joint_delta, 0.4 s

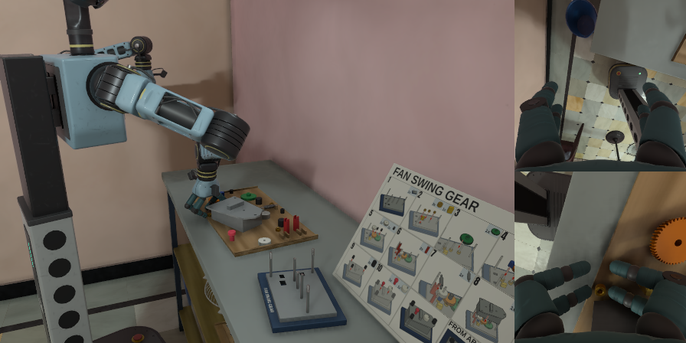R joints 60 51 -100 119 59 -65 65, 327 -136 2, -2 12 -99, 99 16 0, 21, tips 19 -18 109, 19 19 109, -19 18 108, -19 -19 109. L joints 114 89 -96 129 -78 103 -48, 342 335 297, 0 0 -100, 0 -100 0, 112, tips 19 66 131, 19 -66 131, -19 -66 131, -19 66 131. Torso joints 745. Base. Camera -240 -1246 555, 54 78 -31, 82 -57 -1

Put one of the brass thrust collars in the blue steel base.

R497499499496498504499490t500505500i500495500m500497501r500505500 L500499500500500500501500 B500500500
